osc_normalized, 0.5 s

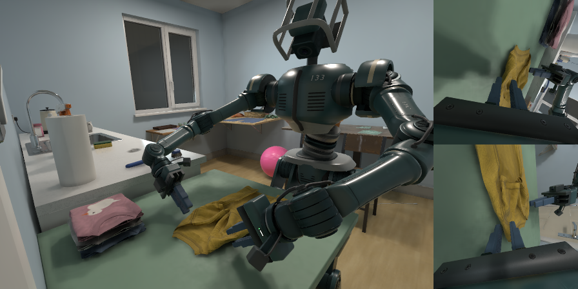R 594 -98 876, -1 79 -61, -2 61 79, 18. L 593 89 873, 1 -79 -61, 1 -61 79, 18. Base. Camera 897 369 1182, -66 -71 -23, -72 69 -5

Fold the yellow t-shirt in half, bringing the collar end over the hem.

[-0.122, -0.103, 0.110, -0.201, -0.002, -0.003, 0.67, -0.033, 0.118, 0.110, 0.215, -0.001, 0.003, 0.67, 0.000, 0.000, 0.000]
